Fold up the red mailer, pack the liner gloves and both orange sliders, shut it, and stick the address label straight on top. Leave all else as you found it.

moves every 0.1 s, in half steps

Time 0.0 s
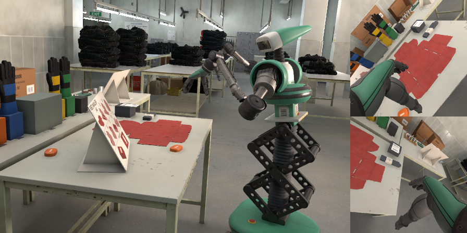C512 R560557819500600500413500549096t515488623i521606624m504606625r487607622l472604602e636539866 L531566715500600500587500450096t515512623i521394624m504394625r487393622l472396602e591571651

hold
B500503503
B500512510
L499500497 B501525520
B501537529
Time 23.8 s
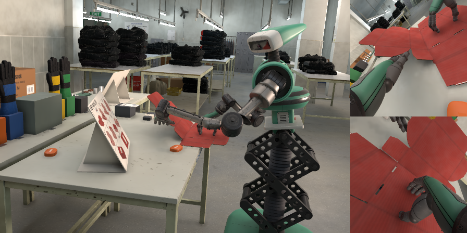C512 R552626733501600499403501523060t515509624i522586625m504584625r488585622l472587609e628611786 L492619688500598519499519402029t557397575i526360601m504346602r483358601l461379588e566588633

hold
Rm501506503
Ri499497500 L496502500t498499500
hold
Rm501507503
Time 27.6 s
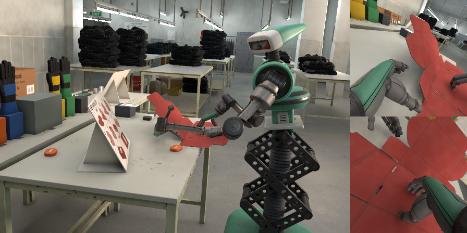C512 R552626732501600500403501524059t515509624i522583625m504585625r488585622l472587609e628611785 L499618699557551564573504432096t515512623i521394624m504394625r487393622l471396602e569594640

L520510562510492487500e522522515
Ri499501501 L527508581
Rm501508503 L532508563502500505500
L536506532505502513500
L536504512506502516500
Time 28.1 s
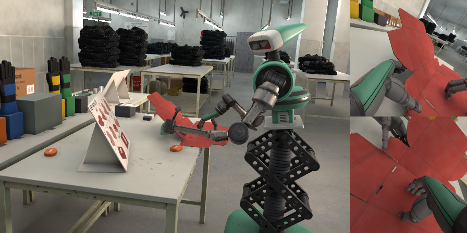C512 R552626732501600499403501523060t515509624i521583625m504585625r488585622l472587609e628611786 L508619712555549568574509433096t515512623i521394624m504394625r487393622l471396602e577601642

Ri499502500 L537504510506502516500
L539506511507502514500
Rm501507503 L539506511509502515500
Ri499503500 L541508512508504521500
L539510511508504526500i500501500
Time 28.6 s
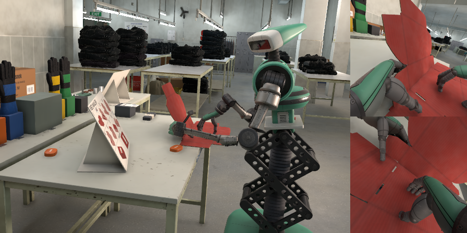C512 R552626732501600499403501523060t515509624i521583625m504585625r488585622l472587609e628611786 L518621715548553570569526433096t515512623i521394624m504394625r487393622l471396602e589606640

L527524508507504519500
Ri500503500 L509538504
Rm501507503 L499534502
L501526503t491501499
Lt489503499i500501501
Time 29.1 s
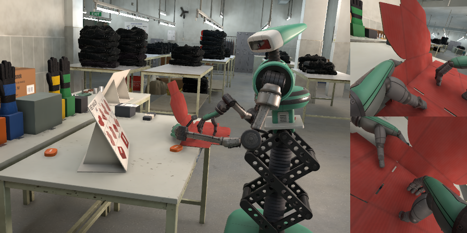C512 R552626733501600500403501524060t515509624i521585625m504585625r488585622l472587609e628611786 L520624716546554570567531432096t528510624i521395624m504394625r487393622l471396602e592608641

Lt487504499
Lt485504499i500501500
Lt483505498
Lt481505497
Rm501506503 Lt479506497
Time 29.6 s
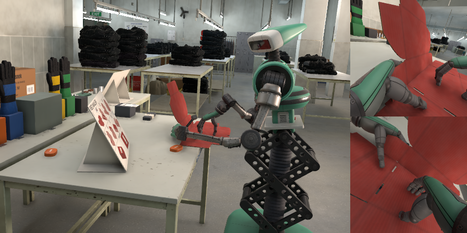C512 R552626733501600500403501524061t515509624i521585625m504585625r488585622l472587609e628611786 L521624716546554570567530432096t528510624i521396624m504394625r487393622l471396602e592608641

Lt476506496i500502501
Lt474506496i500504502
Lt473506495i500505502
Ri501500500 Lt474506495i500503500
Lt475507495i500502500
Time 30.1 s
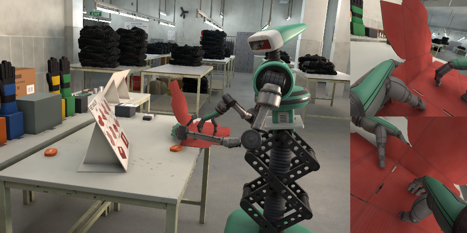C512 R552626733501600500403501523061t515509624i521585625m504585625r488585622l472587609e628611786 L521624716546554570568530433096t526511624i521400626m504394625r487393622l471396602e592608641

Lt476507495
Ri500499500 Lt477508495i500502501
R496524498 L496518498i500503501 B499500499
R493524497498498490500 L491518496502500505500t477509494i500504501 B497500497
R486524496498496490500m500506503 L486518491i501502500 B494500495
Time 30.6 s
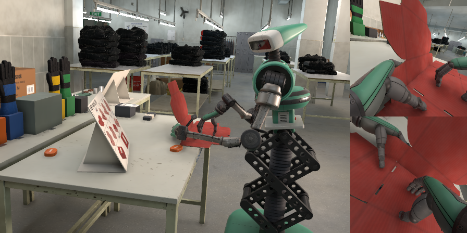C512 R552626733501600499403501524060t515509624i521584625m504584625r488585622l472587609e628611785 L520624716547554570568529433096t527512623i520403626m504394625r487393622l471396602e592608641

R483524494 L484518488502498505500i501501500 B491499493
R477524492500496491500m500507503 L478516485502498505500i501501500 B489499492
R476524491499494493500 L474516484501498507500t475509494i500501501 B488499490
R471524491497494492500 L473516483501496507500t475510494 B487499489
R467524489498494490500i499499500 L470516479500496504500i500502501 B486499488
